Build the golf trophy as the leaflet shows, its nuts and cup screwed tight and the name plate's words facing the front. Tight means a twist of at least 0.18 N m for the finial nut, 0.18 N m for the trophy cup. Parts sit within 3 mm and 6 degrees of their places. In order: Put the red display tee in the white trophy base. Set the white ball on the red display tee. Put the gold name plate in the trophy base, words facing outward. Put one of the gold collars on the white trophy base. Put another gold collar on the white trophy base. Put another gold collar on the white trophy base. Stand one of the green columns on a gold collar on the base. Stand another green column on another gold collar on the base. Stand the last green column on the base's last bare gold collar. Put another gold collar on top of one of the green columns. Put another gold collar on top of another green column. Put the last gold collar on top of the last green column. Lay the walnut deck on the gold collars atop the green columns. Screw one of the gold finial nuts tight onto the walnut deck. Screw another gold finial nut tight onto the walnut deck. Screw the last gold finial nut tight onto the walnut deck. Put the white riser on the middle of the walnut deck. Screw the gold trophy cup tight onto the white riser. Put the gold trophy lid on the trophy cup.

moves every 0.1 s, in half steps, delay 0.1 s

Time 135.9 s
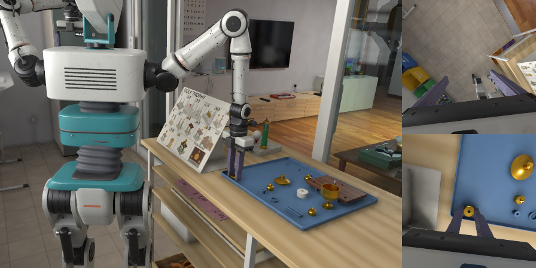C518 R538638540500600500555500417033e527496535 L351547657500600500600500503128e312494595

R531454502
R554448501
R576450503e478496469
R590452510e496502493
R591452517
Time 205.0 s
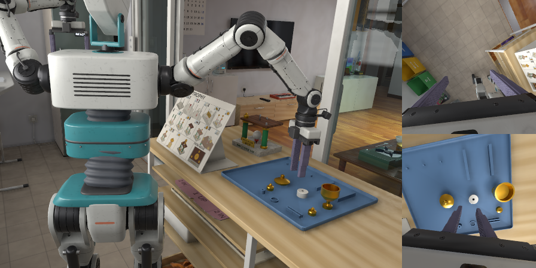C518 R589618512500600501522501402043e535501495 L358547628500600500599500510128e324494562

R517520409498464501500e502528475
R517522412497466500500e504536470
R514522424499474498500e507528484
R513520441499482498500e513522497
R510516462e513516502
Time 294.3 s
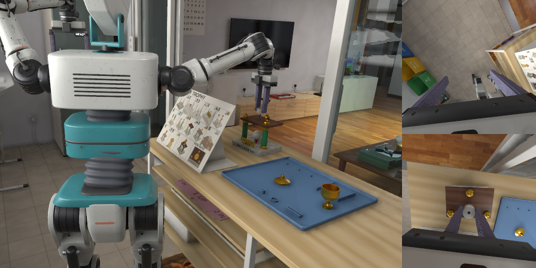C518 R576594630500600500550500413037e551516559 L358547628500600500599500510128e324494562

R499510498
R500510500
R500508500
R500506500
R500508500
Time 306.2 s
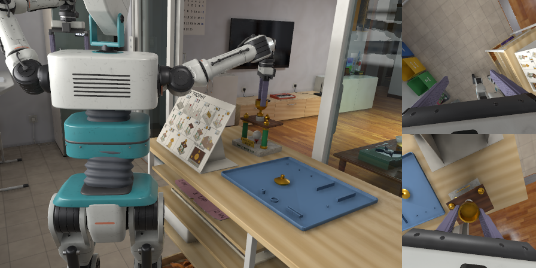C518 R576585630500600500500500600059e552518558 L358547628500600500599500510128e324494562

R502506499500590500500
R502506499500604500500
R502506499498606501500
R499506498498608501500
R499506498498608501500
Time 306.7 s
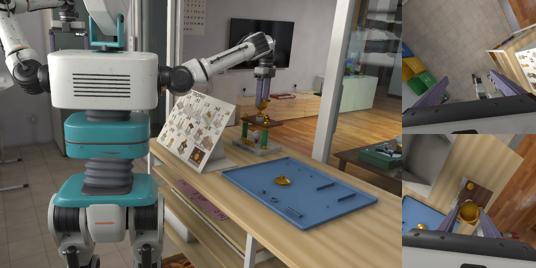C518 R576585629500600500567500574059e551515559 L358547628500600500599500510128e324494562

R499506498498606501500
R499506498498606501500
R499506498498608501500
R499506498498608501500
R497506500498606501500
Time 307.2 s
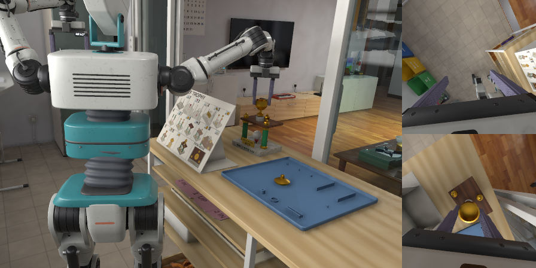C518 R575585629500600500598500481059e548511560 L358547628500600500599500510128e324494562

R497506500498606501500
R498506501500608503500
R498506501500608503500
R498506501500606500500e490488506
R498504501500606500500
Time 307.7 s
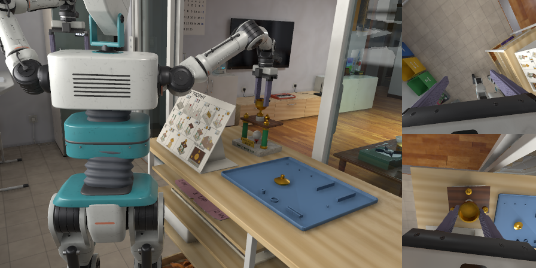C518 R575585629500600500535500406059e544506562 L358547628500600500599500510128e324494562

R498504501501608502500
R498504501501608502500
R500504503500606500500
R500506503500606500500
R500506503500608500500
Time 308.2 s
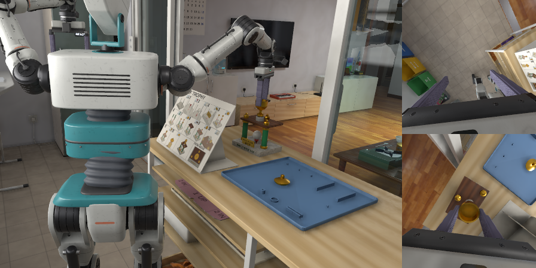C518 R575585630500600500447500415059e540502566 L358547628500600500599500510128e324494563

R501506502500608500500
R501506502500606500500
R501506502500598500500
R501504502500562500500
R501504502500522500500
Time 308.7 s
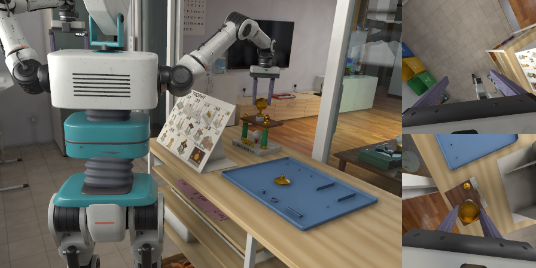C518 R575585630500600500400500499059e534499571 L358547628500600500599500510128e324494562

hold
hold
R500506503500500500510
R501506502500500500509
hold
hold
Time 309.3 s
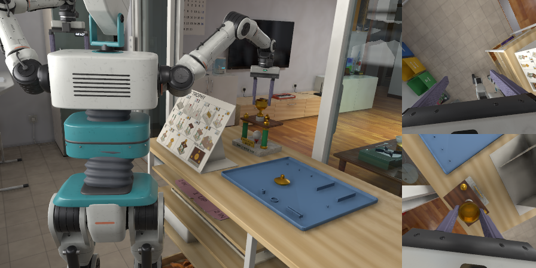C518 R575586630500600500402500518069e533499571 L358547628500600500599500510128e324494562

R498500501500476500500
R497498500500432500500
R502498499500402500500
R502500499500392500500
R500500500500392500500
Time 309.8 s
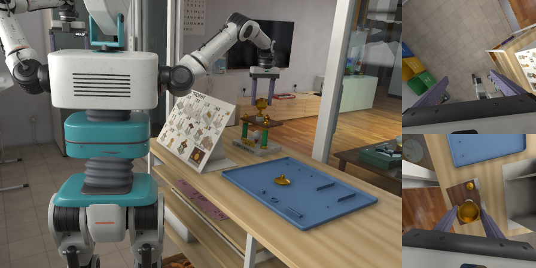C518 R575586630500600500401500483068e536500569 L358547628500600500599500510128e324494562

R500500500500392500500
R500500500500392500500
R500500500500392500500
R500500500500392500500
R500500500500392500500
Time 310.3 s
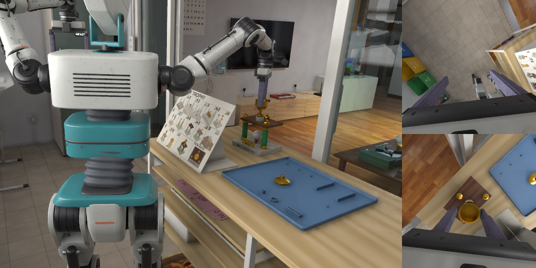C518 R575586630500600500475500403068e542504564 L358547628500600500599500510128e324494562

R500500500500392500500
R500500500501392502500
R500500500501392502500
R500500500500392500500
R500502500500392500500
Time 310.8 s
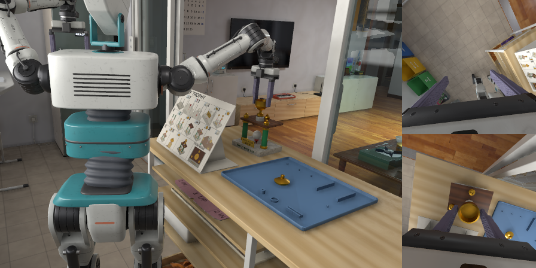C518 R576586630500600500572500430068e547509561 L358547628500600500599500510128e324494562

R500502500500392500500
R500500500500392500500
R499500498500392500500
R500500500500392500500
R500500500501392502500
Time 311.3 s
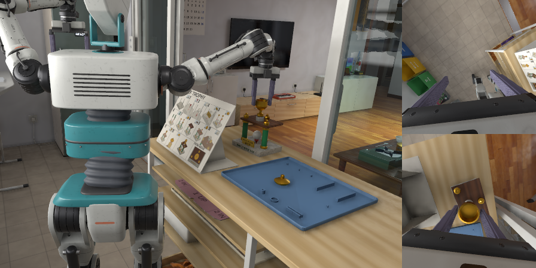C518 R575586630500600500596500527068e550513559 L358547628500600500599500510128e324494562

R500500500500392500500
R500500500500392500500
R499500498500392500500
R500500500500392500500
R500500500500392500500
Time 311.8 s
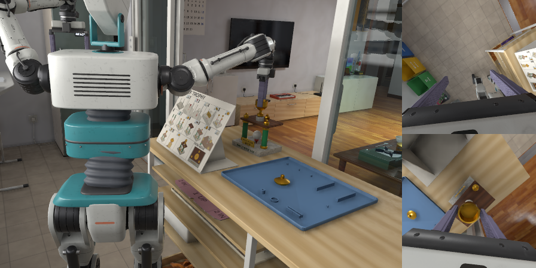C518 R575586630500600500525500597068e552517558 L358547628500600500599500510128e324494562

R500500500500392500500
R500500500500416500500
R500500500500460500500
R500500500
hold
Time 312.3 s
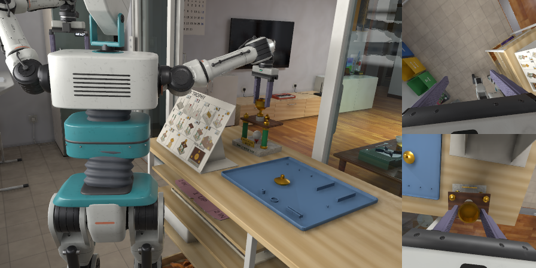C518 R575586630500600500449500586068e553519558 L358547628500600500599500510128e324494562

R500500500500502500486
hold
R500500500500500500500
hold
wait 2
R500500500500526500500
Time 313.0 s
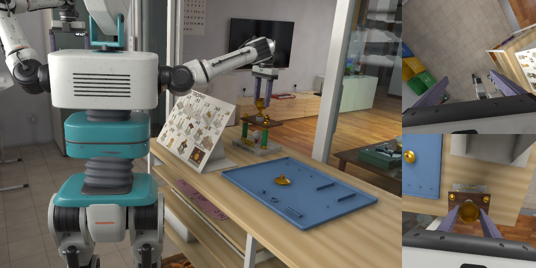C518 R575586630500600500448500585059e553519558 L358547628500600500599500510128e324494563

R500502500500570500500
R500502500500598500500
R500502500500606500500
R500504500500608500500
R500504500500608500500e497494503
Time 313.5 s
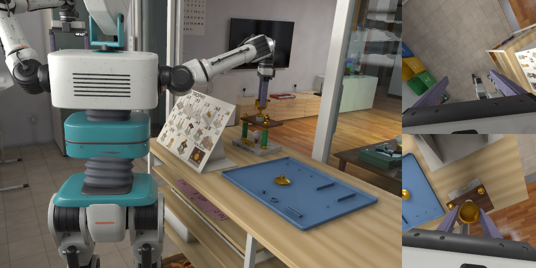C518 R575586630500600500511500599059e552517558 L358547628500600500599500510128e324494562

R500504500500608500500
R500504500500608500500
R500504500498608501500
R500504500498610501500
R500504500500610500500
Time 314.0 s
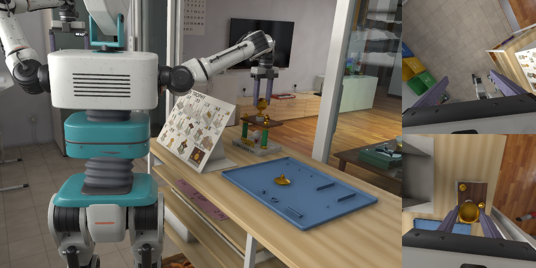C518 R575586630500600500592500540059e550514559 L358547628500600500599500510128e324494562

R500504500500608500500
R500504500500608500500
R500504500500608500500
R500504500501608502500
R500504500501608502500
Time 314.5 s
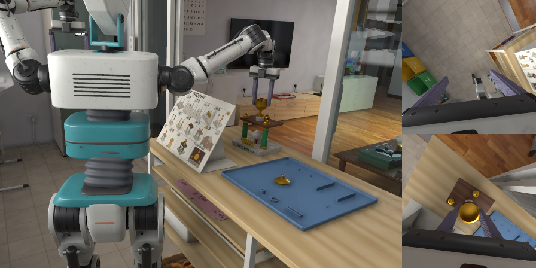C518 R575586629500600500586500449059e547509561 L358547628500600500599500510128e324494562

R500504500500608500500
R500504500500608500500
R500504500501608502500
R500504500500608500500
R500504500500610500500
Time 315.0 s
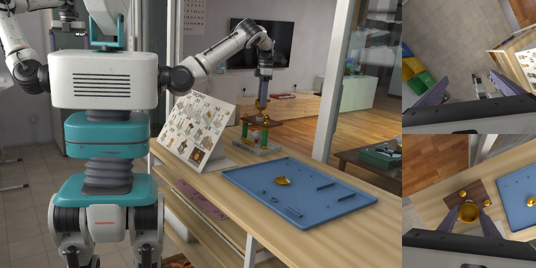C518 R575586629500600500489500401059e543504564 L358547628500600500599500510128e324494562

R500504500500610500500
R500504500500608500500
R500504500500608500500
R500504500500608500500
R500504500500608500500
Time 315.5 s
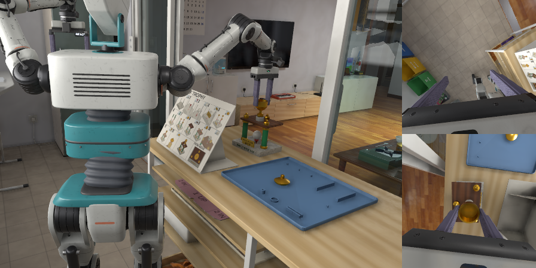C518 R575586629500600500408500460059e537500568 L358547628500600500599500510128e324494562

R500504500500584500500
R500504500500538500500
R500504500500508500500
hold
hold
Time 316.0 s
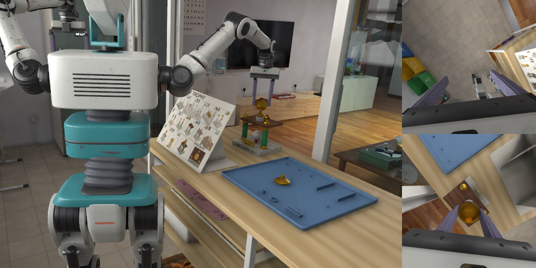C518 R575586629500600500402500518059e533499571 L358547628500600500599500510128e324494562

R500504500500498500510
R500504500500498500509
hold
hold
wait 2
R498500501500476500500
